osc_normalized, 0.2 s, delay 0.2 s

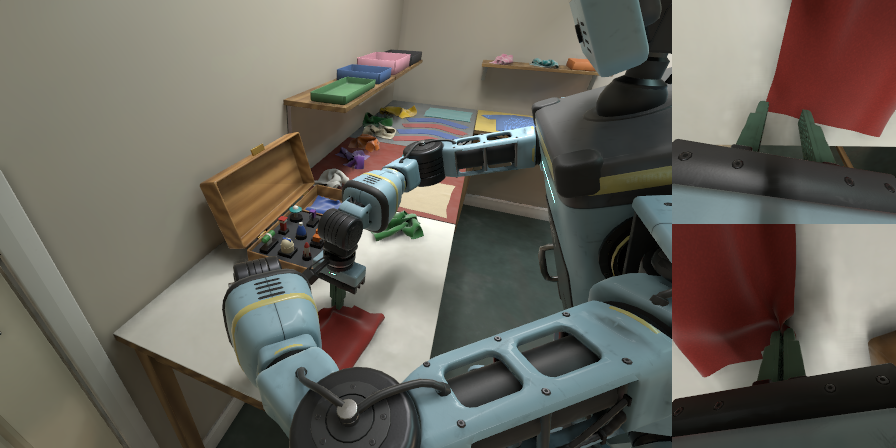R 488 57 793, 0 1 -100, 98 -18 -1, 2. L 544 261 805, 0 0 -100, -98 21 0, 36. Base. Camera 295 573 1374, 31 -78 -55, -92 -38 3

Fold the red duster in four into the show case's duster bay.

[0.000, 0.000, 0.000, 0.000, 0.000, 0.000, 0.92, 0.006, 0.000, 0.002, 0.000, 0.000, 0.000, 0.27, 0.000, 0.000, 0.000]
